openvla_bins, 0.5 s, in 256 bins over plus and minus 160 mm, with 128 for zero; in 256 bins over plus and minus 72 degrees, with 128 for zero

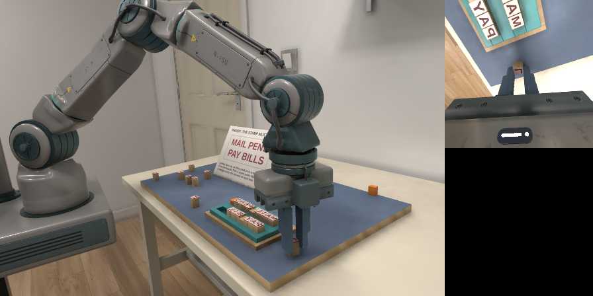R 115 149 463, 8 97 22, 95 -14 28, 15. Base. Camera 299, -7 -97 -22

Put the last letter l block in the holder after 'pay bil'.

127 114 125 128 128 128 0 128 128 128
